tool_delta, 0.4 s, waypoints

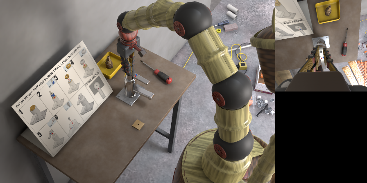R -39 1313 1068, 0 100 0, 67 0 75, 14. Base. Camera 1493, 0 81 58, 100 0 0

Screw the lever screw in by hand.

R497495499500500388501 B500500500
